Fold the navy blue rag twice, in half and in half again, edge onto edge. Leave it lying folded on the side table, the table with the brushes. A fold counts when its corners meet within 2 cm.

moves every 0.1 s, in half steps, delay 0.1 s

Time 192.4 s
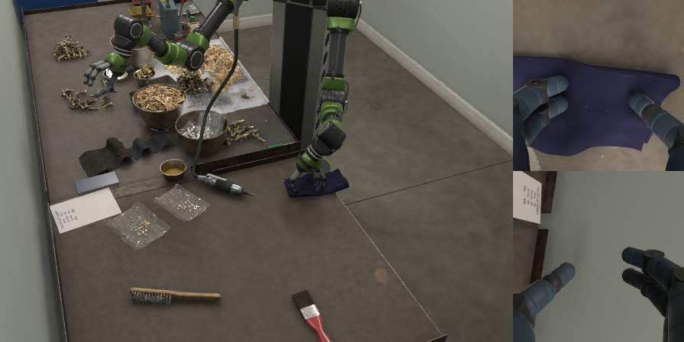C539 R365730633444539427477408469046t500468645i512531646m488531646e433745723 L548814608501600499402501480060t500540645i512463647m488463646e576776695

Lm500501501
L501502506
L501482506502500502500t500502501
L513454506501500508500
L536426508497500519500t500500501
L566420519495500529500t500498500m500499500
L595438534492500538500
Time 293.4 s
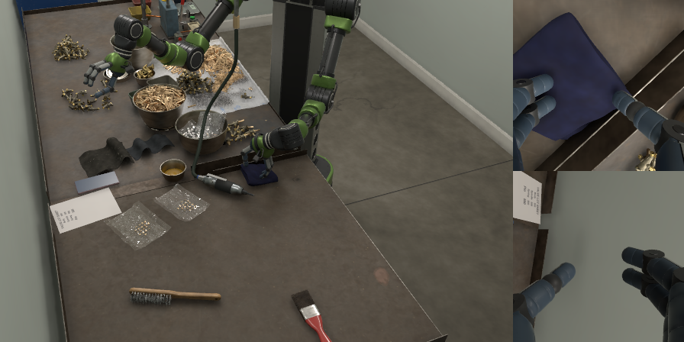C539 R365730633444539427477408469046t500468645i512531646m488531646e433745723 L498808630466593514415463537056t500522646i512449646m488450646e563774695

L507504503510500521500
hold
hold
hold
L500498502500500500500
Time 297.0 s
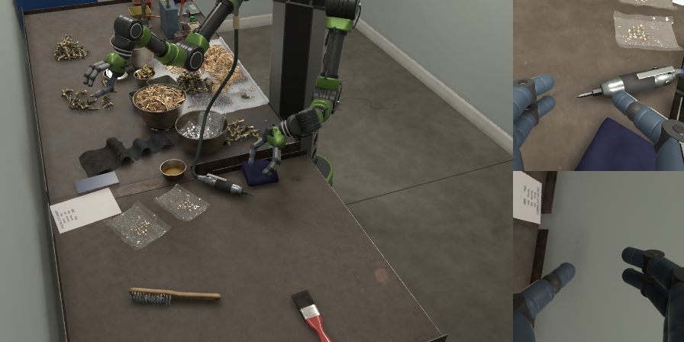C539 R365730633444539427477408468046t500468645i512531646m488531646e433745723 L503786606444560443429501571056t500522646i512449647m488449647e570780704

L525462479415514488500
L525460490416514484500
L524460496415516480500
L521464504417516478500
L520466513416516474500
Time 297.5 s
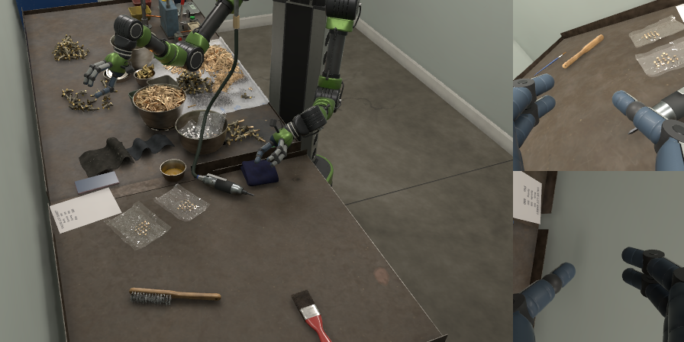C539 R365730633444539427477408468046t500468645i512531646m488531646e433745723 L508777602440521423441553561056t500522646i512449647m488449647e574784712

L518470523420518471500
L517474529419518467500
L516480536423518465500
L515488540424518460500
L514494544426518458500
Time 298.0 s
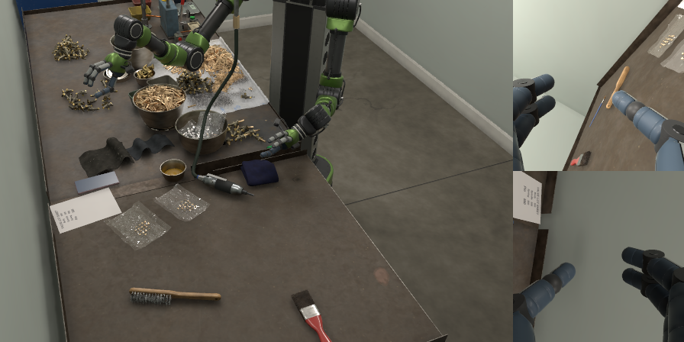C539 R365730633444539427477408468046t500468645i512531646m488531646e433745723 L511771607430490429464591522056t500522646i512449647m488449647e577787722

L513502549427518456500
L511508551429520454500
L511516551431520451500
L513524551432520447500
L515532552433518445500
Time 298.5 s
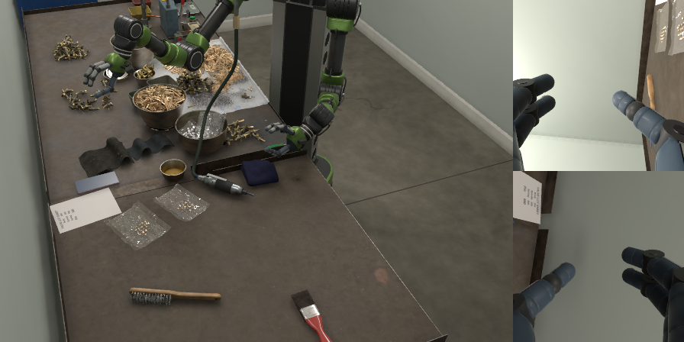C539 R365730633444539427477408468046t500468645i512531646m488531646e433745723 L513772618416483449498596472056t500522646i512449647m488449647e580789732

L517538550435518444500
L520546547437518442500
L524552545439516440500
L528556542440516437500
L531562539442516437500
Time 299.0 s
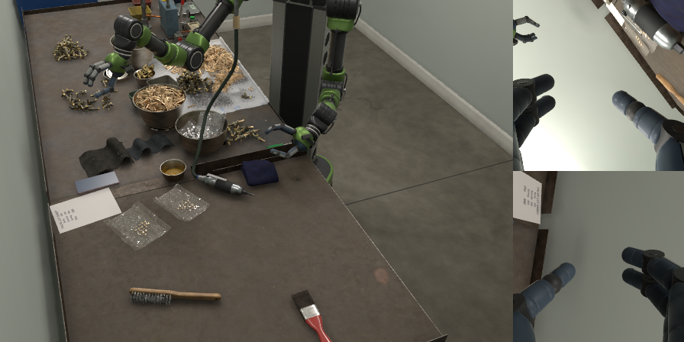C539 R365730633444539427477408468046t500468645i512531646m488531646e433745723 L517783629406503465528565429056t500522646i512449647m488449647e582789742

L536564534446516434500
L540568530450514436500
L543568523453512437500
L538560518460510448500
L531550513471506460500
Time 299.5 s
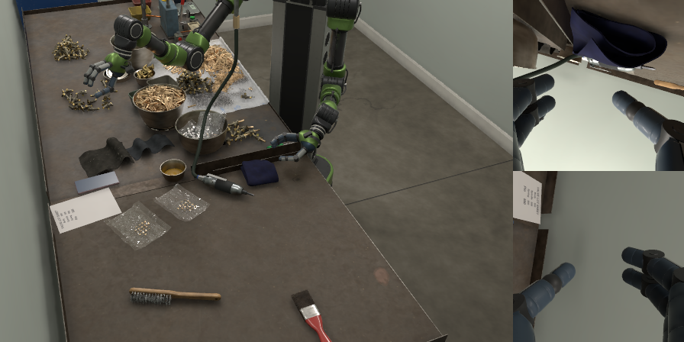C539 R365730633444539427477408468046t500468645i512531646m488531646e433745723 L525798635412535468538515409056t500522646i512449647m488449647e584789752

L520530509484504476500
hold
hold
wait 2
Lt500493500i500505500m500505500
hold
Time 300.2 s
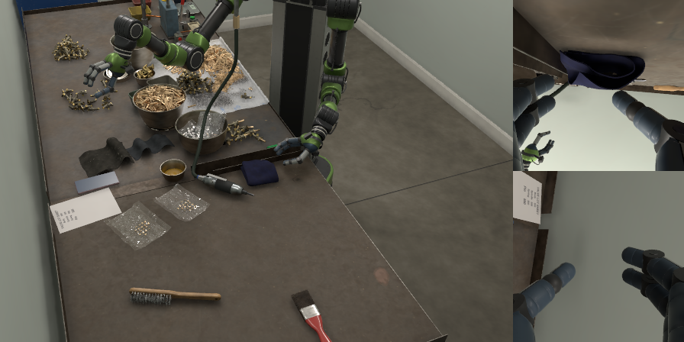C539 R365730633444539427477408468046t500468645i512531646m488531646e433745723 L529803637416544467537500407056t500522646i512450647m488449647e585789756

Li500504500
hold
hold
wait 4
L500492498501498492500
L499484496499496482500
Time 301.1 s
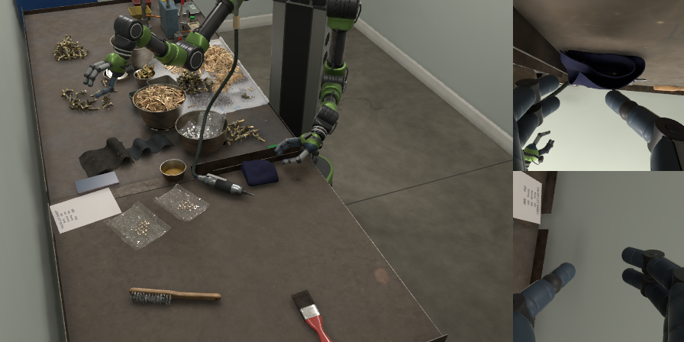C539 R365730633444539427477408468046t500468645i512531646m488531646e433745723 L528803637416544467537500407045t500515646i512454647m488454647e585789756

L497474492499494472500
L496470490500492464500
L496464487501490459500
L496464487501490457500
L496462487501490457500
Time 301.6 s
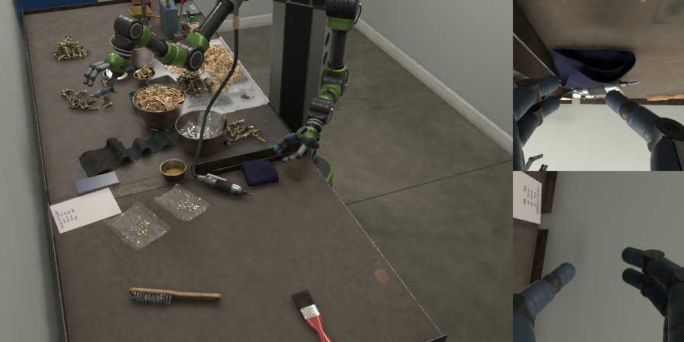C539 R365730633444539427477408468046t500468645i512531646m488531646e433745723 L528799635429560463541492409045t500515646i512454647m488454647e585789751

L496464487501490457500
L496464487501490457500
L493468485501490457500
L489480482501490459500
L482492477501490459500
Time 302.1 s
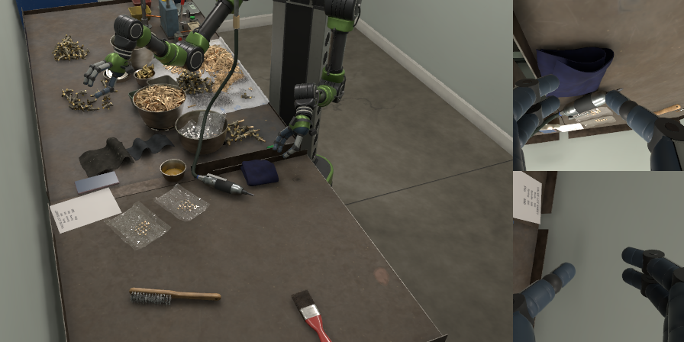C539 R365730633444539427477408468046t500468645i512531646m488531646e433745723 L527792631455579459543478412045t500515646i512454647m488454647e580789739

L477502474501490457500
L477506472501490457500
L477506472501490457500
L477506472501490459500
L477506472501492459500
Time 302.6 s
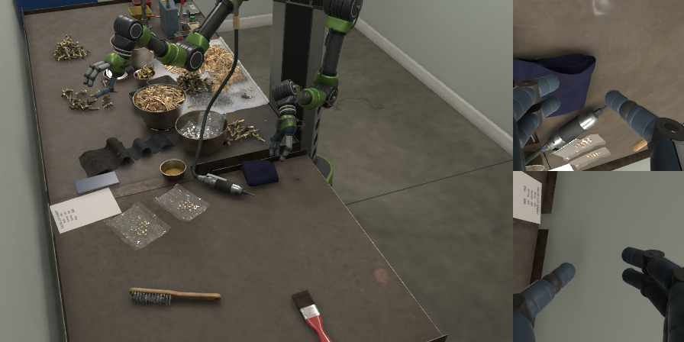C539 R365730633444539427477408468046t500468645i512531646m488531646e433745723 L523792625486589457540465415045t500515646i512454647m488454647e570787726

L477508472501492459500
L480506477500492465500
L485506482499494474500
L490508492499496484500
L495514497
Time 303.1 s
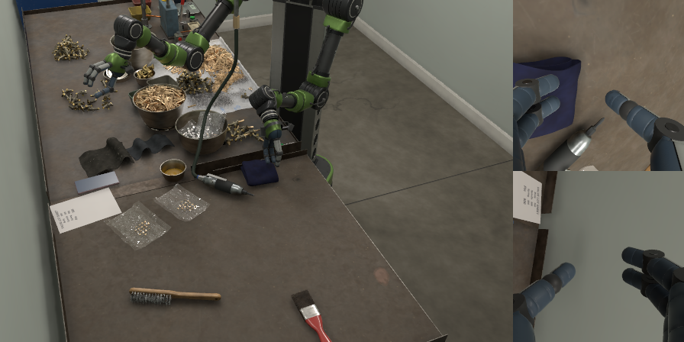C539 R365730633444539427476408468046t500468645i512531646m488531646e433745723 L519794619514589458534455417045t500515646i512454647m488454647e559783718

L498518502
L499520504
L497520507
L493518507
L493518509
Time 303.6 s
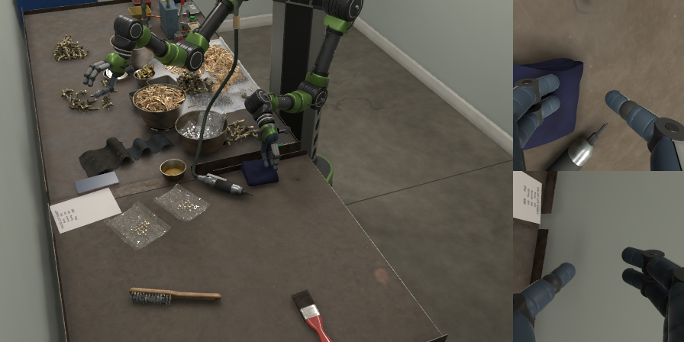C539 R365730633444539427477408468046t500468645i512531646m488531646e433745723 L518798619518589457533454418045t500515646i512454647m488454647e559783718

L493516509
L494518511
L492516510
L492516512
L492516512
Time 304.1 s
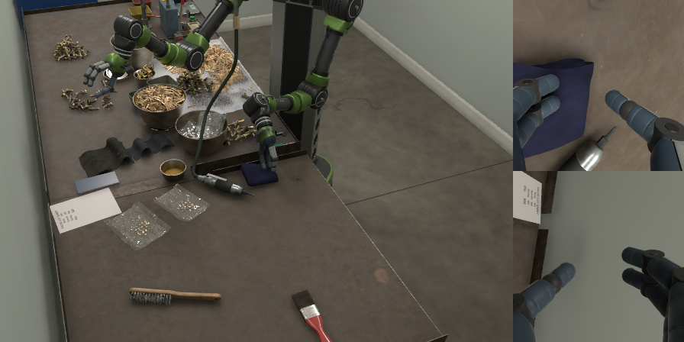C539 R365730633444539427477408468046t500468645i512531646m488531646e433745723 L516802621517589457533454418045t500515646i512454647m488454647e559783719

L494516511
L494516511
L494516511
L493516509
L497512507
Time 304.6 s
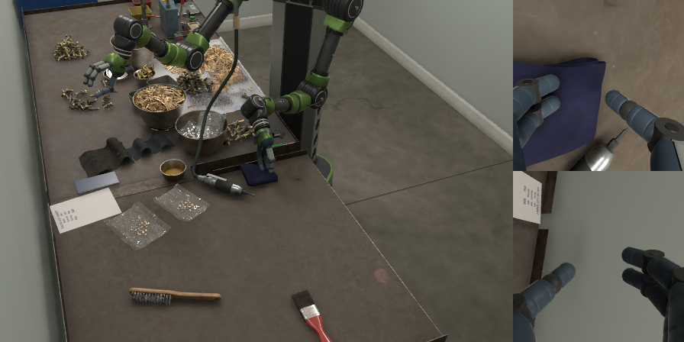C539 R365730633444539427476408468046t500468645i512531646m488531646e433745723 L514806623517589457533454418044t500515646i512454647m488454647e559784720

hold
hold
hold
Lt500495500
hold
hold
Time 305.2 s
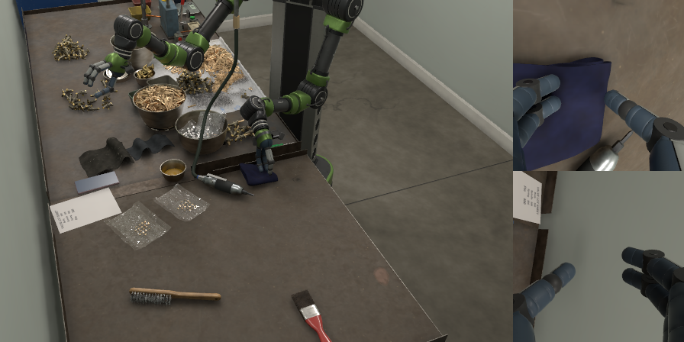C539 R365730633444539427477408468046t500468645i512531646m488531646e433745723 L513807624517589458533454418041t500513646i512455647m488455647e559784721

hold
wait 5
L502502500507500503500
L504506497513500506500
L503508495517500507500
L503510495520500509500
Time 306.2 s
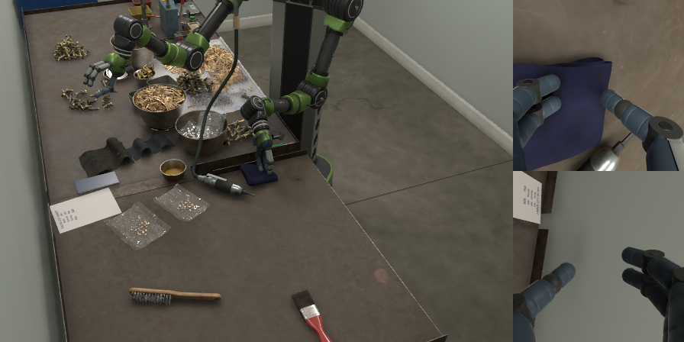C539 R365730633444539427476408469046t500468645i512531646m488531646e433745723 L513808624516590461534457416039t500511646i512455647m488455647e559783720

L503510495520500509500
L504510497520500509500
L506510497520500509500
L504510497518500509500
L504510497517500507500
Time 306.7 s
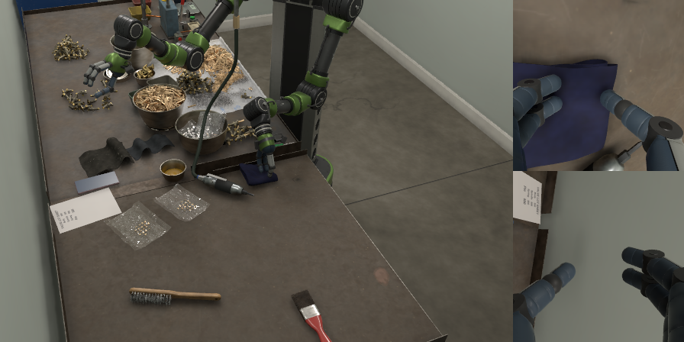C539 R365730633444539427477408469046t500468645i512531646m488531646e433745723 L513810623510596475536473411037t500511646i512456647m488456646e558782715

L504510497519500507500
L504512497519500507500
L506512497519500507500
L504514497518500509500
L504514497518500509500
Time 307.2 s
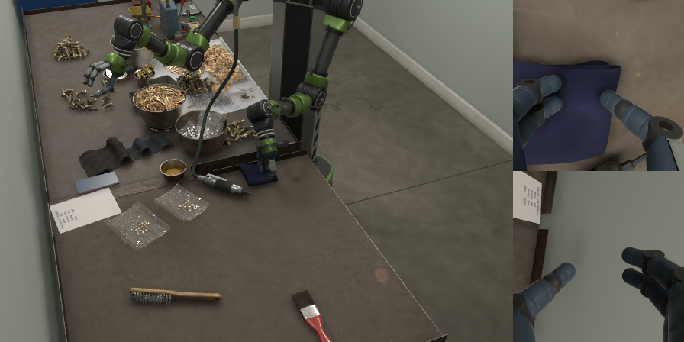C539 R365730633444539427477408469046t500468645i512531646m488531646e433745723 L514811622504599489537488408037t500511646i512456647m488456646e557780710

L504516499517500507500
L504516499517500507500
L504516499513500506500
L502518502509500503500
L503520504506500501500
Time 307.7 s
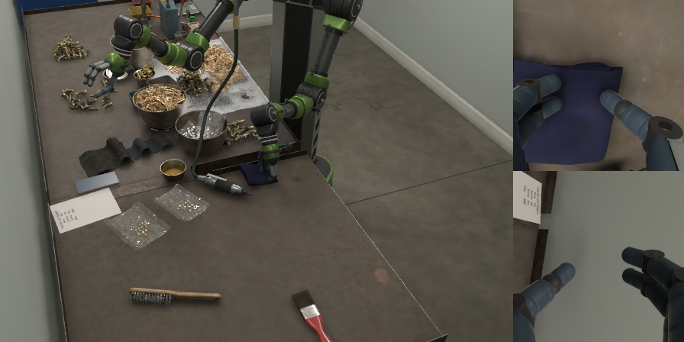C539 R365730633444539427477408469046t500468645i512531646m488531646e433745723 L514813622498600503537503407037t500510645i512456646m488456646e556777705

L503522504506500501500
L503522504
hold
L501522506
hold
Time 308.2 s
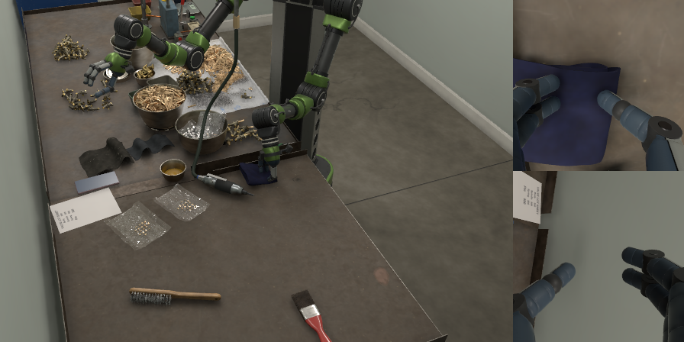C539 R365730633444539427477408469046t500468645i512531646m488531646e433745723 L514813621497600506537507407036t500508644i512454647m488455646e556777704

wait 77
L501512506
L503502506
L503492504
L502484502
L502474502
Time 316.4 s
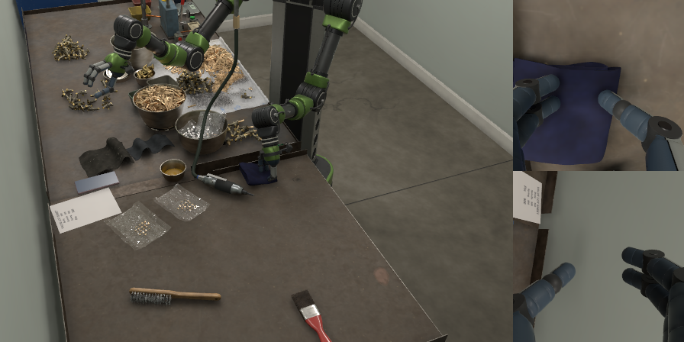C539 R365730633444539427476408468046t500468645i512531646m488531646e433745723 L514813621497600507537508408037t500509645i512454647m488455647e556777704

R503496504 L502468500
L502468500
L502470500
L504470501500500502500
L507470503
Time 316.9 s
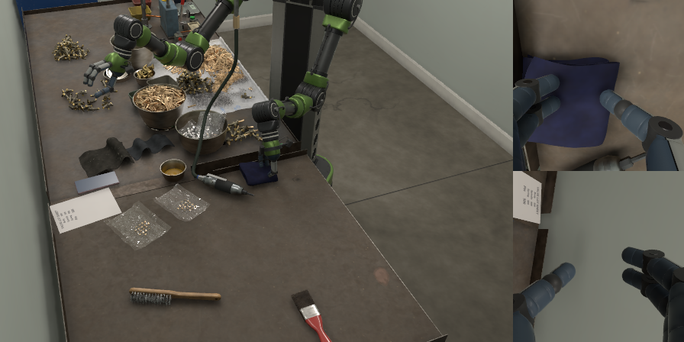C539 R365730633444539427477408468046t500468645i512531646m488531646e433745723 L514806621497600507537507408039t500510646i512454647m488454647e555776703

L507474503
L505484503500500500500
hold
hold
R502498502
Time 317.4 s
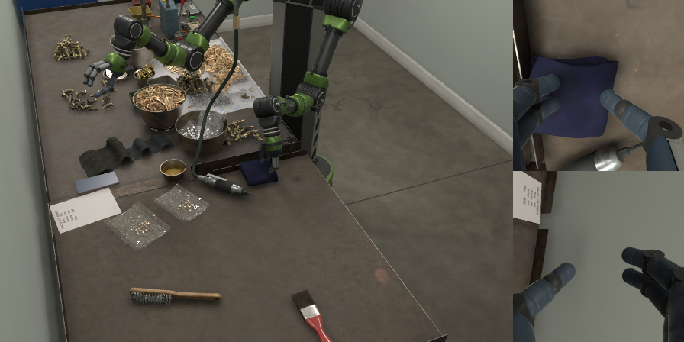C539 R365730633444539427477408468046t500468645i512531646m488531646e433745723 L515802622497600507537508408039t500510646i512454647m488454647e555775702

L502496502
L504488501
L505480503
L505476503
L505476503
hold
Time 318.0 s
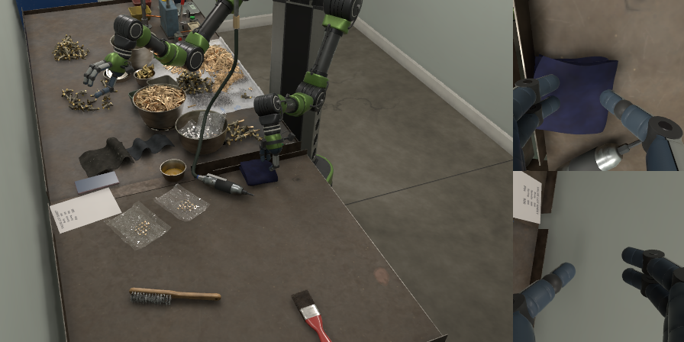C539 R365730633444539427477408468046t500468645i512531646m488531646e433745723 L515800622497600507537508408039t500510646i512454647m488454647e555775702

hold
hold
L510498486498502498500
L517498471495504497500
L523498459493506497500
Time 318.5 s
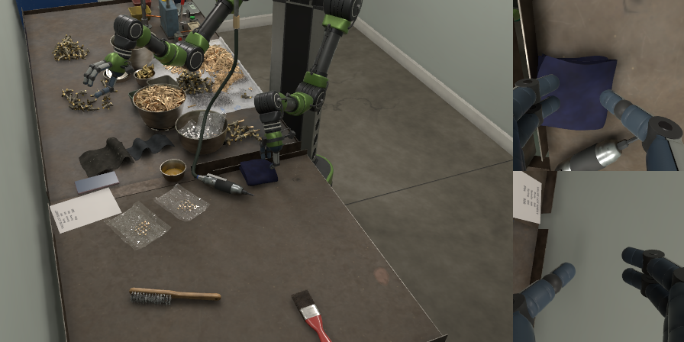C539 R365730633444539427477408468046t500468645i512531646m488531646e433745723 L516798621497600506537507407039t500510646i512454647m488454647e555775701

L527500455491506497500
L527502455491506497500
L525506455491504497500
L521518460
L518530466498502498500
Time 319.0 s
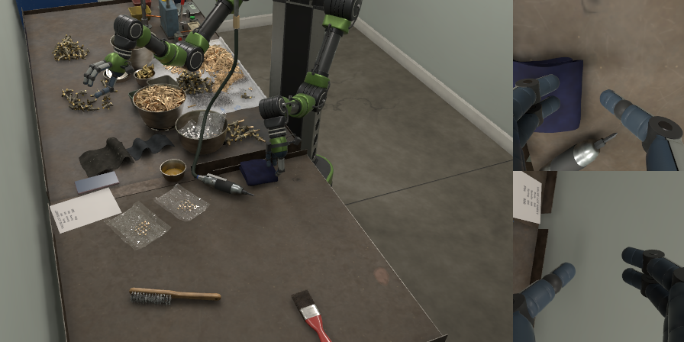C539 R365730633444539427477408468046t500468645i512531646m488531646e433745723 L521798611500600501533501406039t500510646i512454647m488454647e556773697

L511538480
L505536495
L499526506498500500500
L496514513
L495504515
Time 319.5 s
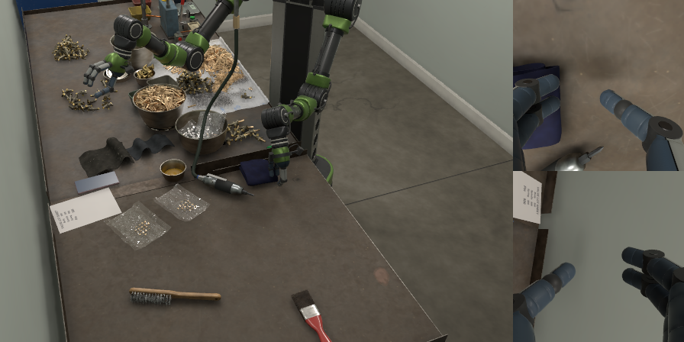C539 R365730633444539427477408468046t500468645i512531646m488531646e433745723 L523806607500600500532500405039t500510646i512454647m488454647e557773697

L495500517500498500500
L495498517500494500500
L495498517500490500500
L495496517500488500500
L497496517500488500500
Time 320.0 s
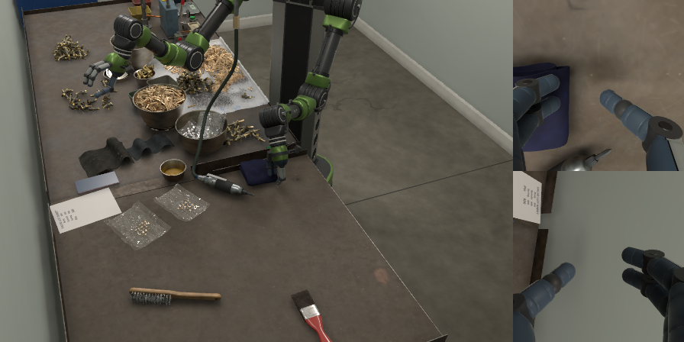C539 R365730633444539427477408468046t500468645i512531646m488531646e433745723 L521806610500600500535500406039t500510646i512454647m488454647e557774699

L497496517500486500500
L497496517500486500500
L497496517500486500500
L496496515500486500500
L498496511500490500500
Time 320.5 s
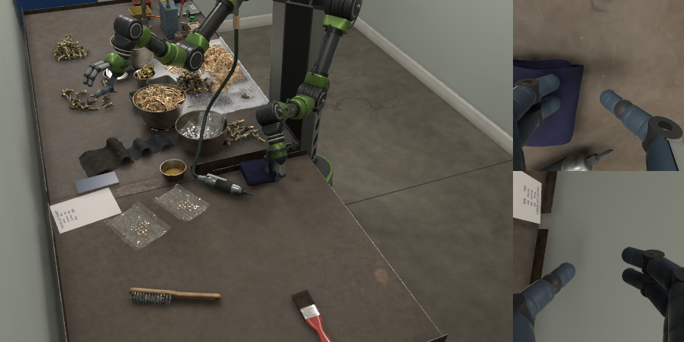C539 R365730633444539427477408468046t500468645i512531646m488531646e433745723 L520806614500600500545500410039t500510646i512454647m488454647e556775700

hold
hold
hold
L505486495500504500500
L510474486500508502500
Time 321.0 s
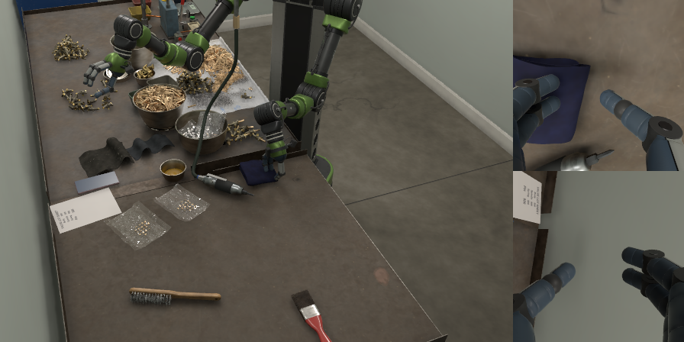C539 R365730633444539427477408468046t500468645i512531646m488531646e433745723 L519805615500600500548500412039t500510646i512454647m488454647e555775701

L516476473500510502500
L518490462500512500500
L519508458500512500500
L517518458500510500500
L513532469500508500500
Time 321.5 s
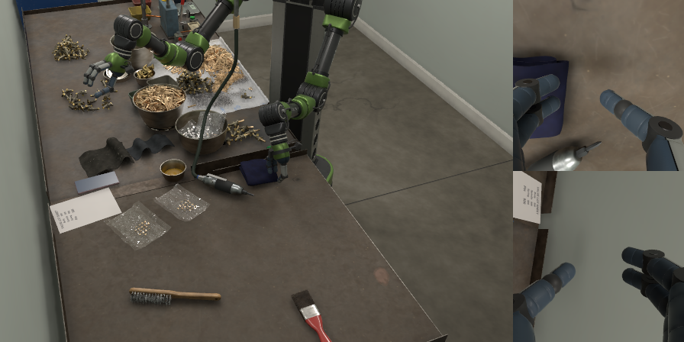C539 R365730633444539427477408468046t500468645i512531646m488531646e433745723 L522803608500600500541500409039t500510646i512454647m488454647e556773697

L510540478500508500500
L507544491
L502540500
L499526506
L498512511
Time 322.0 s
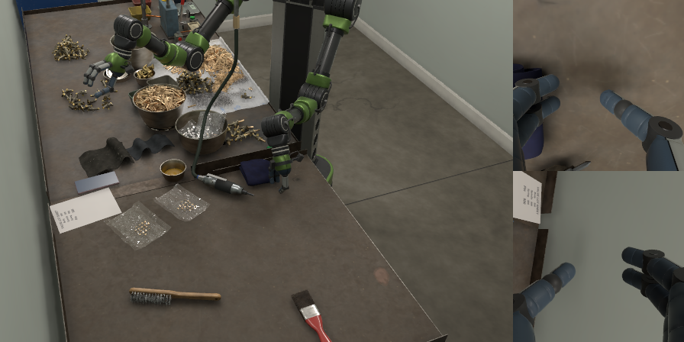C539 R365730633444539427477408468046t500468645i512531646m488531646e433745723 L524812604500600501537501407039t500510646i512454647m488454647e557772695

L498502513
L498498513498498500500
L498498513500494500500
L498498513500492500500
L500498512500490500500
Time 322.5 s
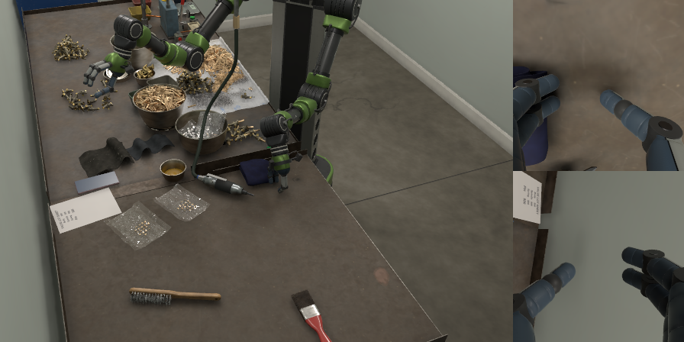C539 R365730633444539427477408468046t500468645i512531646m488531646e433745723 L523813606500600500539500408039t500510646i512454647m488454647e557773697

L500498514500490500500
L500498514500490500500
L500498512500490500500
hold
L501500506500496500500
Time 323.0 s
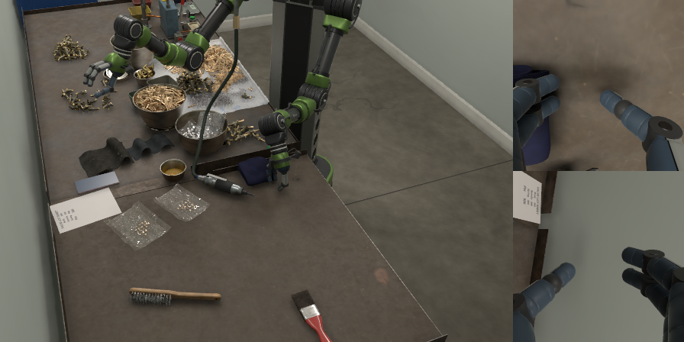C539 R365730633444539427477408468046t500468645i512531646m488531646e433745723 L523812609500600500546500411039t500510646i512454647m488454647e557774698

hold
hold
hold
L503498495
L507496491
L508496488500502500500
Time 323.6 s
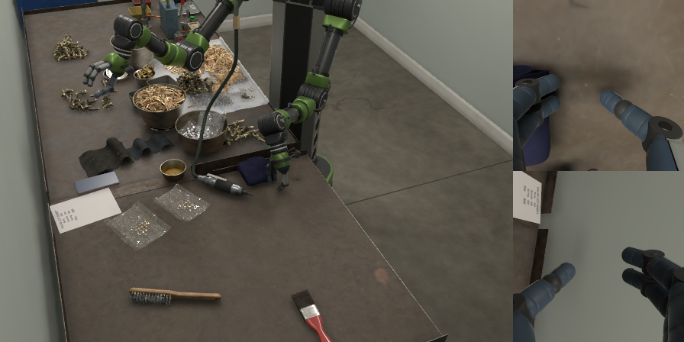C539 R365730633444539427477408468046t500468645i512531646m488531646e433745723 L523813609500600500547500412039t500510646i512454647m488454647e557774698

L508496488
L508496486498502502500
L510492486498502502500
L515482491498504500500
L522470498498506502500
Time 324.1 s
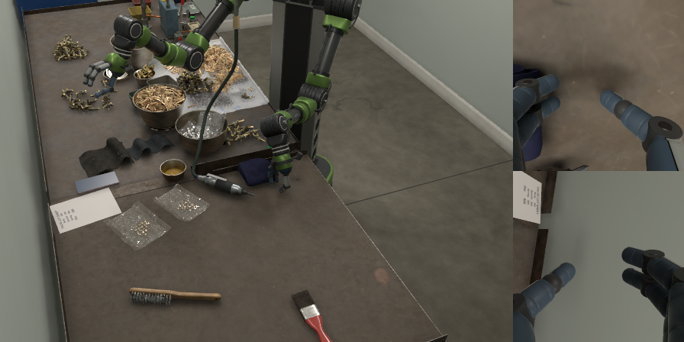C539 R365730633444539427477408468046t500468645i512531646m488531646e433745723 L524812606500600500546500411039t500510646i512454647m488454647e557773697

L526458512496506511500
L527454526491506520500
L523460541487504529500
L517468550484504535500
L512474555485502539500
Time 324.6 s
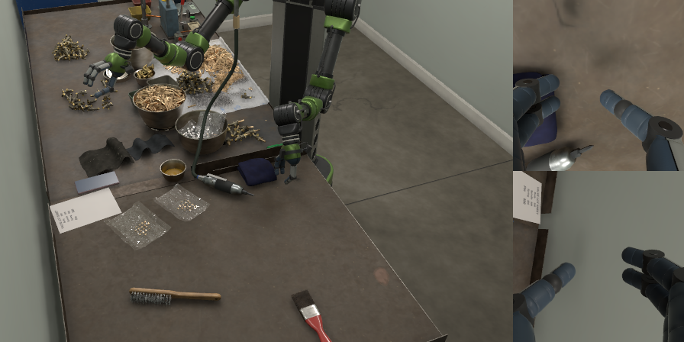C539 R365730633444539427477408468046t500468645i512531646m488531646e433745723 L529803610487599494542500409039t500510646i512454647m488454647e562777701

L510476557483502542500
L510478557483502542500
L510480555483502540500
L507486552483502540500
L504494546483502540500
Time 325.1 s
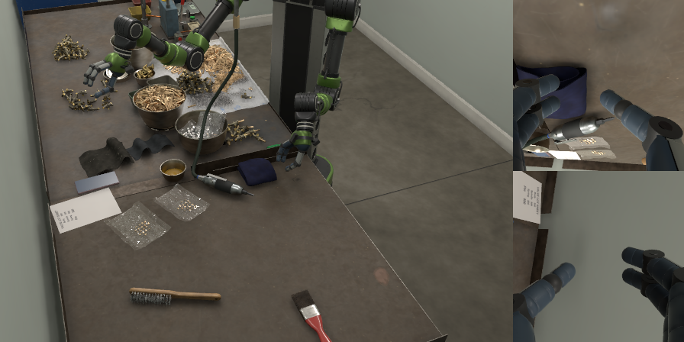C539 R365730633444539427477408468046t500468645i512531646m488531646e433745723 L530798622458589482540500409039t500510646i512454647m488454647e573786719

L499506541483504542500
L496512537483504542500
L496518535483502542500
L496518533483502542500
L496520533483502542500
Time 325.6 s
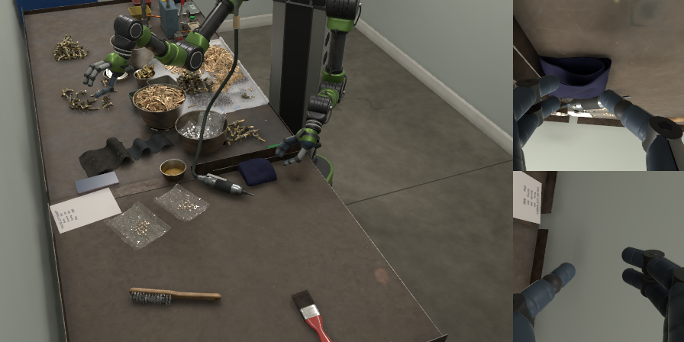C539 R365730633444539427477408468046t500468645i512531646m488531646e433745723 L529800630433569473538500408039t500510646i512454647m488454647e581789738

L496520533483502540500
L497518529486500535500
L496514523489500528500
L498508514493500517500
L499502508495500509500
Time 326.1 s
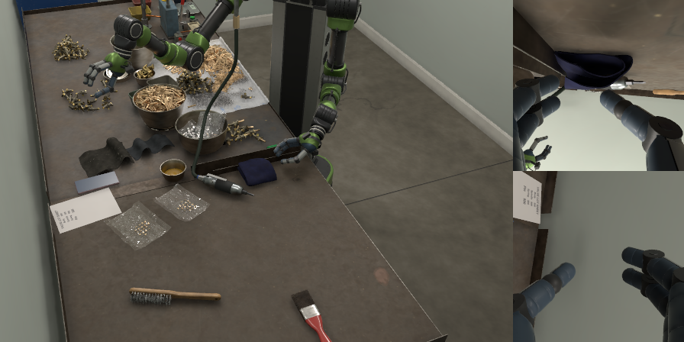C539 R365730633444539427477408468046t500468645i512531646m488531646e433745723 L527803636417546467537500407039t500510646i512454647m488454647e585789754

hold
hold
hold
Lt500506499
hold
Lt500507499
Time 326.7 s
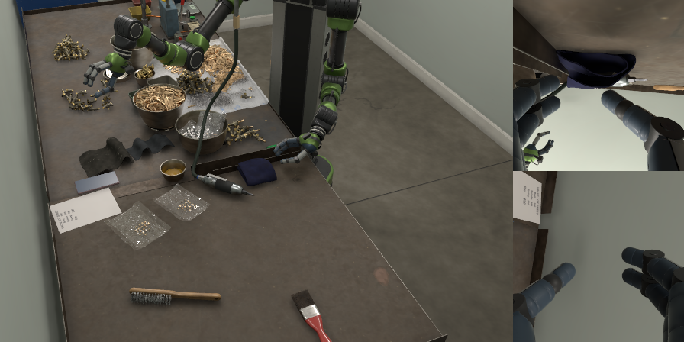C539 R365730633444539427477408468046t500468645i512531646m488531646e433745723 L527803636416543466537500407042t500513645i512454647m488454647e585789756

Lt500509500
Lt500510501
Lt500509501
hold
hold
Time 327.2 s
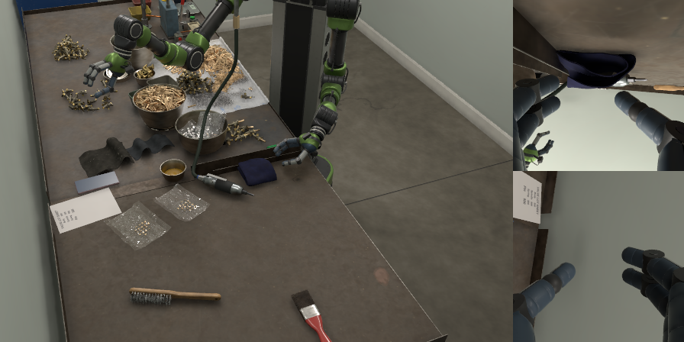C539 R365730633444539427477408468046t500468645i512531646m488531646e433745723 L527803636416543466537500407055t500526646i512454647m488454647e585789755

hold
L499490496505502493500
L495482493510506486500
L492470489516510477500
L490464488521512472500
L489456486525512469500
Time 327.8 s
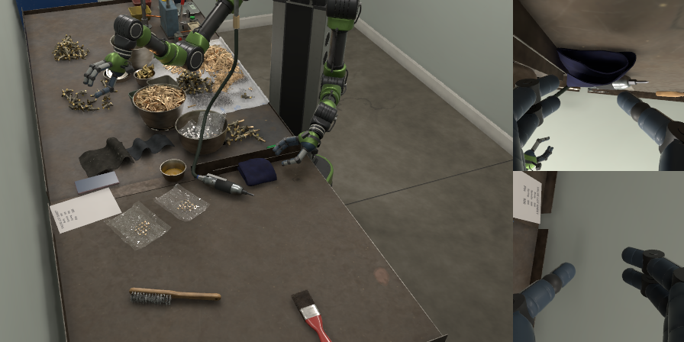C539 R365730633444539427477408468046t500468645i512531646m488531646e433745723 L526801635419551471535502406056t500527646i512454647m488454647e584789751

L489454486527512467500
L489454486526512465500
L487458484526512465500
L481466483527512467500
L470478481527512467500
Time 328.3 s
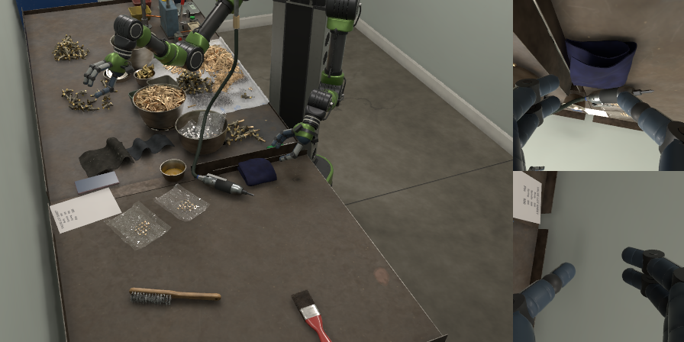C539 R365730633444539427477408468046t500468645i512531646m488531646e433745723 L524792632433573490528513405056t500527646i512454647m488454647e578788729

L458494479527514467500
L447508477527514467500
L439516476527514467500
L437518475524512465500
L437520475524512465500
